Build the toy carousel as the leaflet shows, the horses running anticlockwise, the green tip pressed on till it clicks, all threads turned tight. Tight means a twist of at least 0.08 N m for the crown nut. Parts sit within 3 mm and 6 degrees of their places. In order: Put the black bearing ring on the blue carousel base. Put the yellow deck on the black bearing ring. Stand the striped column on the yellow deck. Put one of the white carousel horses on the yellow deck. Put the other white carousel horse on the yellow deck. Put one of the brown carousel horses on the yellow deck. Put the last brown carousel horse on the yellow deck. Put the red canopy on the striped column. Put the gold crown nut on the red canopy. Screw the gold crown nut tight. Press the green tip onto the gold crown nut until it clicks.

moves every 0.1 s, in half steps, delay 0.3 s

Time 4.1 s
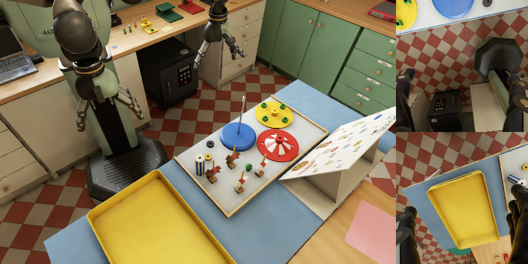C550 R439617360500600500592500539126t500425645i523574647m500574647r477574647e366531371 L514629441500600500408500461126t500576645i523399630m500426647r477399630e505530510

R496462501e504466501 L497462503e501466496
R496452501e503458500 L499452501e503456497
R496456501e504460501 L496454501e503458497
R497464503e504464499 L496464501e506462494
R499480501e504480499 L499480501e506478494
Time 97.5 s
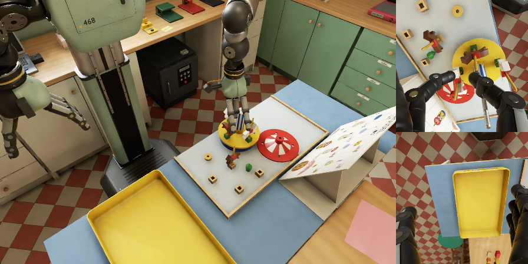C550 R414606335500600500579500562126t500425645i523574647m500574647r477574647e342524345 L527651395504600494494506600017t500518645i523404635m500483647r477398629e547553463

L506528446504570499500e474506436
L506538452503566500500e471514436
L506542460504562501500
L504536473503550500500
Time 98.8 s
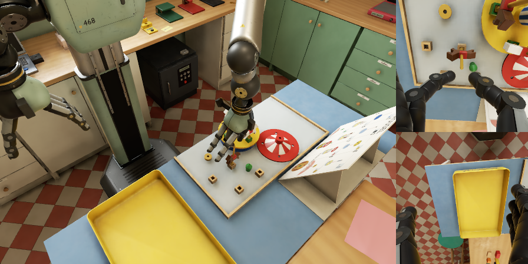C550 R414606335500600500579500562126t500425645i523574647m500574647r477574647e342524345 L529663375500600500579500562017t500518645i523404635m500483647r477397629e537555440

L499534501
L499520504
L499504504
hold
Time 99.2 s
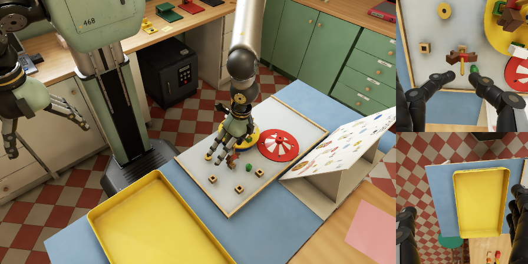C550 R414606335500600500579500562126t500425645i523574647m500574647r477574647e342524345 L528670375500600500578500562017t500518645i523404635m500483647r477397629e536560438

hold
L500506503
L500514503t500499500i500493494m500502500
L500512503t500495500m500505500
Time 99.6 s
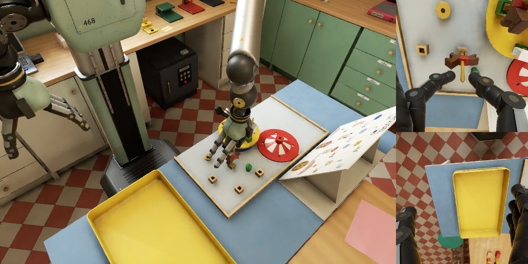C550 R414606335500600500579500562126t500425645i523574647m500574647r477574647e342524345 L528672375500600500578500562017t500518645i523404635m500483647r477397629e536561438

hold
Lt500495500m500505500
Lt500495500m500505500
Lt500495500m500505500
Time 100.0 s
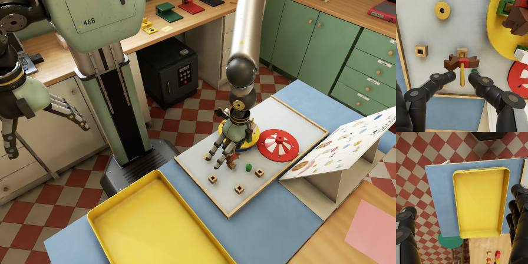C550 R414606335500600500579500562126t500425645i523574647m500574647r477574647e342524345 L529674375500600500578500562012t500516645i523401632m500486647r477397629e536562438

Lt500495500m500505500
L500498503t500499500m500503499
Lt500497498i500501500m500507496r500504503
Li500503502r500506505
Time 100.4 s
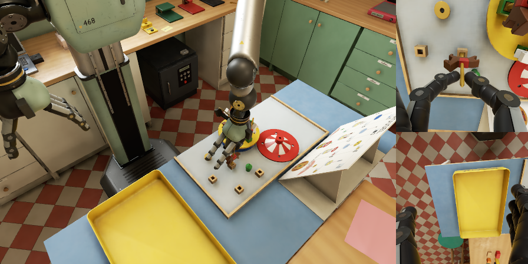C550 R414606335500600500579500562126t500425645i523574647m500574647r477574647e342524345 L529674375500600500578500562003t500511645i523399631m500490647r477397629e536562438

L500496503t500494498i500504503m500508497r500506505
L500488503i500502502r500506504
L499478501r500506505
L499472501t500495498i500499499r500506504e500478503
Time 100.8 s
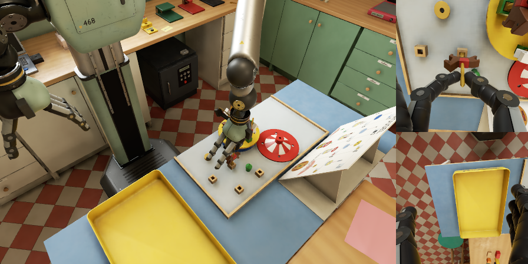C550 R414606335500600500579500562126t500425645i523574647m500574647r477574647e342524345 L529674375500600500578500562001t500511645i523406636m500492646r477402633e536562438

L499470504r500505504
L500470503i500501500r500505503
L500476503i500503502r500504503
L500486503i500504503
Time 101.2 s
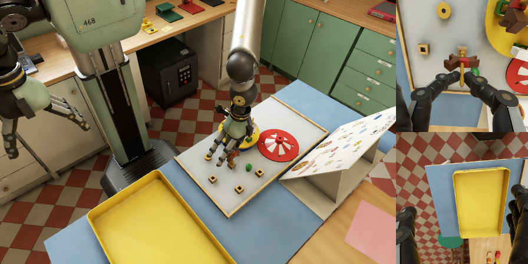C550 R414606335500600500579500562126t500425645i523574647m500574647r477574647e342524345 L529668375500600500578500562001t500510645i523406637m500491647r477409638e537558439

Li500505503r500502501
hold
hold
L507488504499512501500i500502501
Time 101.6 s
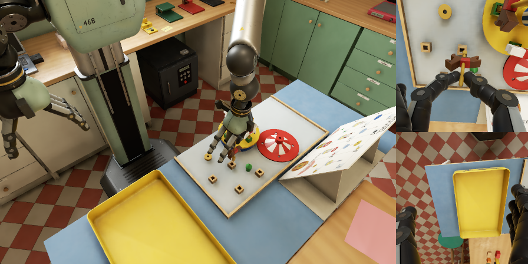C550 R414606335500600500579500562126t500425645i523574647m500574647r477574647e342524345 L528665375500600500578500562001t500510645i523410639m500491647r477413641e537556440

L515476507501524501500
L528456512501534501500
L538440516500542500500
L548428526501550501500e511466531
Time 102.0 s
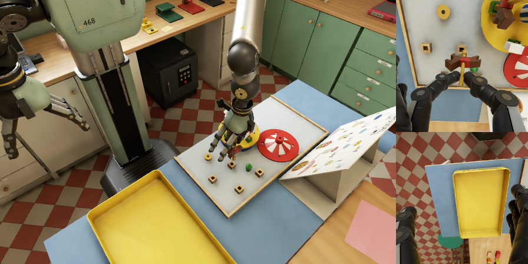C550 R414606335500600500579500562126t500425645i523574647m500574647r477574647e342524345 L530663376500600501584500555001t500510645i523413641m500491647r477414641e537554440

L555424536501554501500e511462537
L556426546501558501500
L552430556503562503500e509458550
L545444568501566504500e515472558
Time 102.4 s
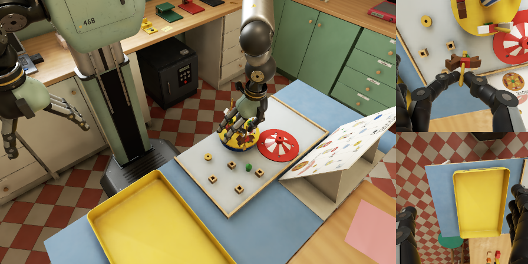C550 R414606335500600500579500562126t500425645i523574647m500574647r477574647e342524345 L540649381499600501598501521001t500510645i523414641m500491647r477414641e539545448

L540462578501570504500e516478565
L529488589503574503500e516488565
L518510592501574504500e522508571
L506538586501566504500e522524565
